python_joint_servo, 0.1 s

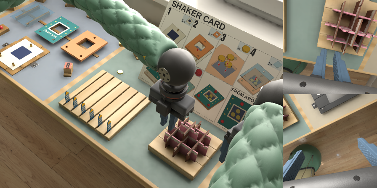R joints -9 117 16 106 117 -88 21, 634 -576 284, 0 0 -100, 0 -100 0, 110. L joints 104 0 -96 86 -76 84 -82, 688 -298 128, 0 0 -100, 23 -97 1, 15. Torso joints 465. Camera 223 -719 903, 45 52 -73, 79 -61 5
right.servo_j([-0.161, 2.038, 0.286, 1.845, 2.035, -1.536, 0.373])
right.gripper.move(0.110)
left.servo_j([1.811, -0.007, -1.680, 1.495, -1.333, 1.470, -1.433])
left.gripper.move(0.015)
torso.move(0.465)

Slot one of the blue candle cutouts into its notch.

right.servo_j([-0.162, 2.037, 0.286, 1.844, 2.034, -1.536, 0.372])
left.servo_j([1.818, 0.076, -1.678, 1.636, -1.335, 1.463, -1.377])
